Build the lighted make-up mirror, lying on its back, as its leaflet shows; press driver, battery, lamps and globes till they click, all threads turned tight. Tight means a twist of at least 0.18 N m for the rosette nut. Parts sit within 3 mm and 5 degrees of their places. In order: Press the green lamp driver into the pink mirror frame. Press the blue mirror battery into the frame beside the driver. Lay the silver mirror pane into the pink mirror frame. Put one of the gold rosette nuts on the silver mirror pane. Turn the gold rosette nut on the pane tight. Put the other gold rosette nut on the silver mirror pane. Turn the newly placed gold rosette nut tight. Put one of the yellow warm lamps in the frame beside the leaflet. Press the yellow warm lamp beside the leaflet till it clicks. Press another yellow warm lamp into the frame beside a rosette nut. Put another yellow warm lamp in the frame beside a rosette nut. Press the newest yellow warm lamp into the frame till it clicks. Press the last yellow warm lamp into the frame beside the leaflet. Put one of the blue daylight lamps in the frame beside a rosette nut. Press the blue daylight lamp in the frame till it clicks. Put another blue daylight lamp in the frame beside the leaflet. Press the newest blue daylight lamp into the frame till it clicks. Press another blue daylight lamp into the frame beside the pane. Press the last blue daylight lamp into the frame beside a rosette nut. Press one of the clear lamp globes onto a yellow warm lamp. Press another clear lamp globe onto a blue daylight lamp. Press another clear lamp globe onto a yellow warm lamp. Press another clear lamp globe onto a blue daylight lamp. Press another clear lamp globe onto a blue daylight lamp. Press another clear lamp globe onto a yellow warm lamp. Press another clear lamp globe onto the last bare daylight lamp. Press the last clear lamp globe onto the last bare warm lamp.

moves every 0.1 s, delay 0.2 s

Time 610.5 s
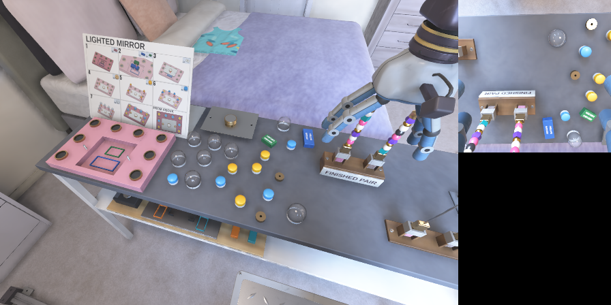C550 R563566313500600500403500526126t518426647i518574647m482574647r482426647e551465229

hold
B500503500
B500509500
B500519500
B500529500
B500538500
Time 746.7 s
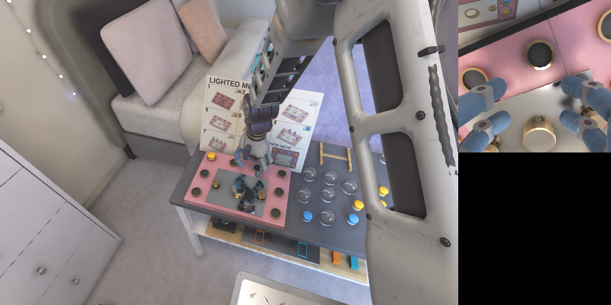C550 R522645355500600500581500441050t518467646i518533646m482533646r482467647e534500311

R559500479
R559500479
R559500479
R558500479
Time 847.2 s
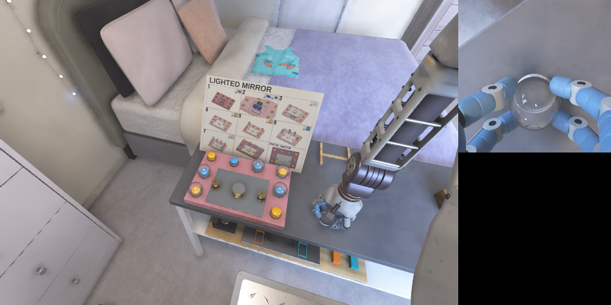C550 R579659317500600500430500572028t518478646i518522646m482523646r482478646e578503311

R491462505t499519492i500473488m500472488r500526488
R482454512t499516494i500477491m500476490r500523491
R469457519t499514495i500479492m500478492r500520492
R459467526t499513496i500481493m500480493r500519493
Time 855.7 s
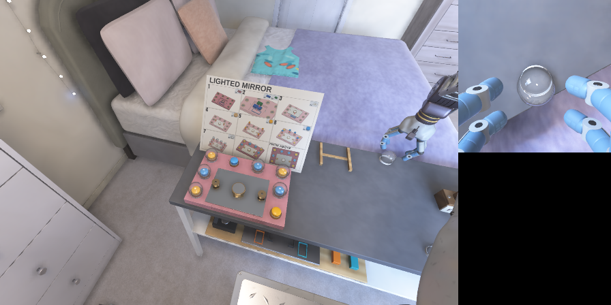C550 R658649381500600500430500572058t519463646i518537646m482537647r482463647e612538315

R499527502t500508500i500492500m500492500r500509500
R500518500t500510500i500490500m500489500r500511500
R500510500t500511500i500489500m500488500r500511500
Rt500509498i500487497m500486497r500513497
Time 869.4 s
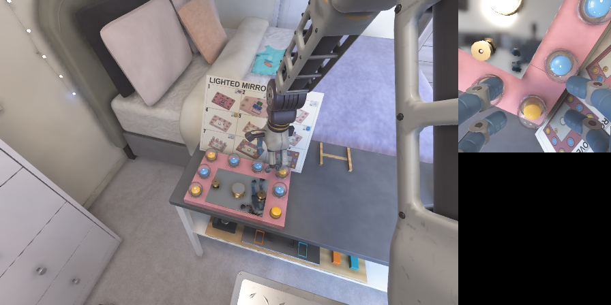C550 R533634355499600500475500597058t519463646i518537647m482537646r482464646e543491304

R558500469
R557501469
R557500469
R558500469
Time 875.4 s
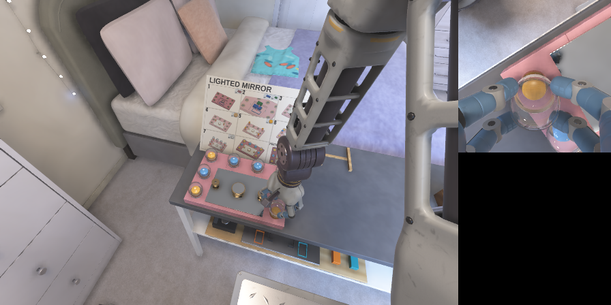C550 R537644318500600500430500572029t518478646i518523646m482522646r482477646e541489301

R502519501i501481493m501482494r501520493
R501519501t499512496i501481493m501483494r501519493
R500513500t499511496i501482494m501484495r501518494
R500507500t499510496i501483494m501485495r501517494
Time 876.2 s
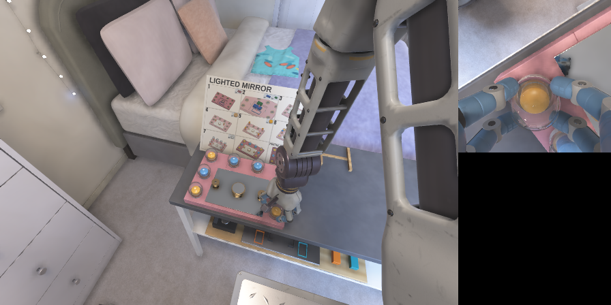C550 R537652319500600500430500571028t518478646i518523646m482522646r482477646e540496308

R500504499i501480492m501481493r501521492
R500508499i501480492m501481493r501521492
R500511499t499513495i501479492m501480493r501521492
R501514498t499515494i500477492m500478491r500523491
Rt499519492i500472489m500473488r500528488
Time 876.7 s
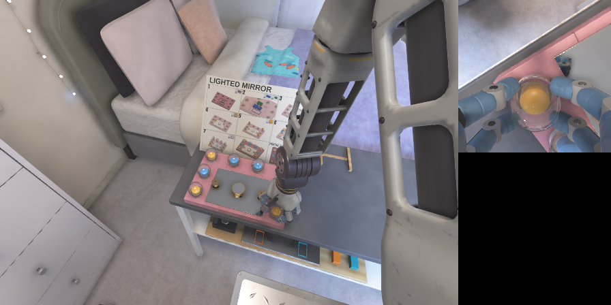C550 R537653319500600500430500571028t519479646i518522645m482521645r482478646e540497309

R501512499t500523490i500465484m500466484r500534484
R500512499t500526488i500461481m500462481r500538481
Rt499527487i500460479m500461479r500539479
R500511499t499521491i500469486m500469486r500531486
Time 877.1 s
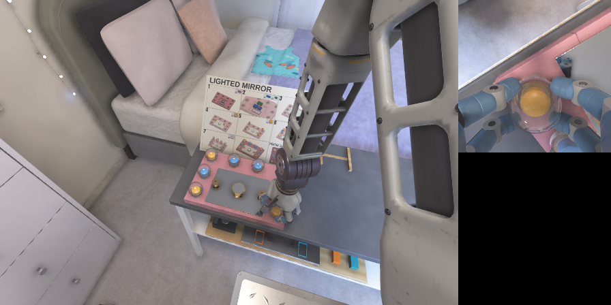C550 R538653319500600501430499571026t519480645i518522645m482521644r482479644e540497310

R500505499t499507498i500488497m500489497r500511497
R500499500t500499500i500500501m500500501r500500501
R500498500
R500497500t500500499i500500499m500500499r500500499
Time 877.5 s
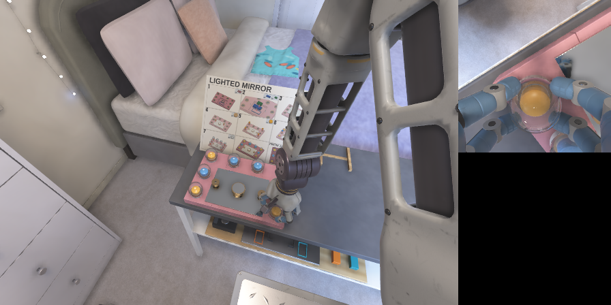C550 R537653319500600501430500571027t520480645i518523645m482521645r482478645e540497309

Rt500500499i500500499m500500499
R500496500t500498500i500502499m500502499r500499499
R500485500t499494501i500505500m500505500r500495500
R500472500t499492502i500506501m500507501r500493501
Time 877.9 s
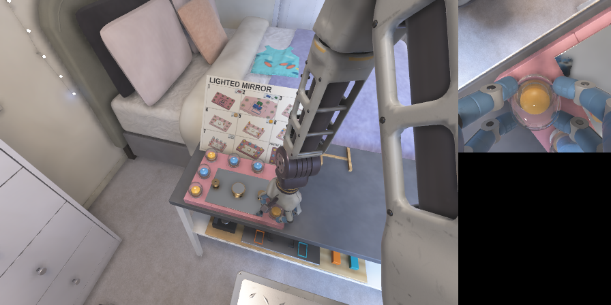C550 R537652318500600500430500571032t520478645i518525645m482524645r482476645e540496308

R502456499
R504445498i500502501m500503501r500497501
R508441494
R513447492
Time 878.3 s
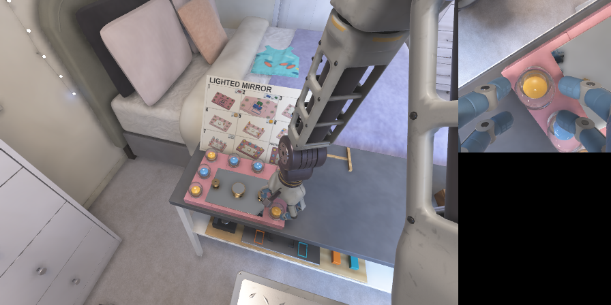C550 R538641318500600500430500571045t519470646i518531646m482530646r482470646e542487298

R520464487
R526482483
R527496482
R524501486
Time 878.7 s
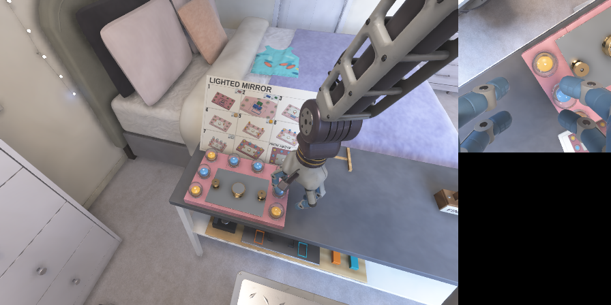C550 R543620315500600501430499571046t519469646i518531646m482531646r482469646e548472274

R515503494
hold
hold
R500500500499500500500
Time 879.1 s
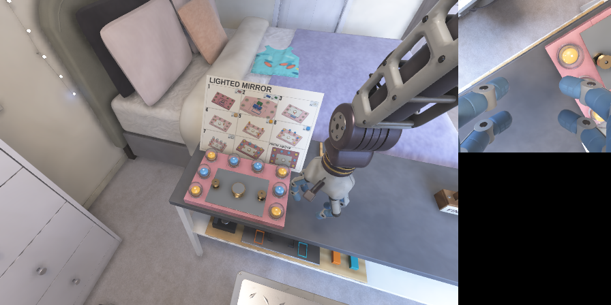C550 R553619309500600500430499572046t519469646i518531646m482531646r482469646e553471269

hold
hold
hold
hold
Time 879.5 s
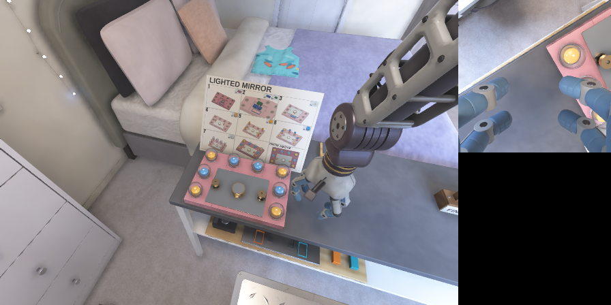C550 R553619309500600499430500572046t519469646i518531646m482531646r482469646e553471270

hold
hold
hold
hold
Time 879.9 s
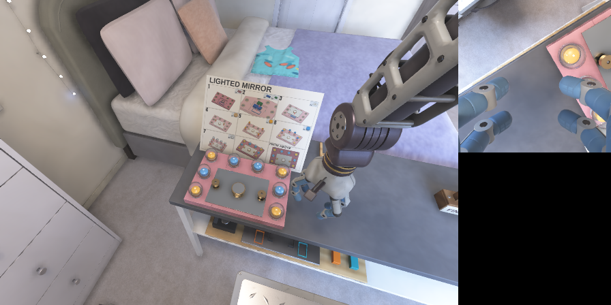C550 R553619309500600499430500572046t519469646i518531646m482531646r482469646e553471270

hold
hold
hold
hold
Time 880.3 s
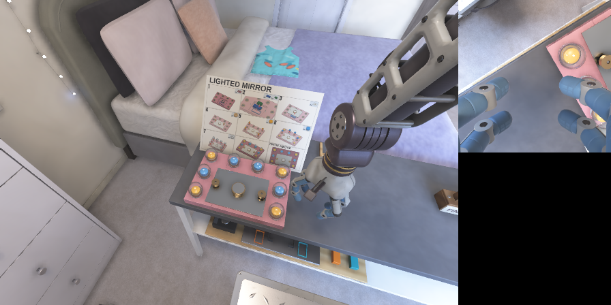C550 R553619309500600499430500572046t519469646i518531646m482531646r482469646e553471270

done
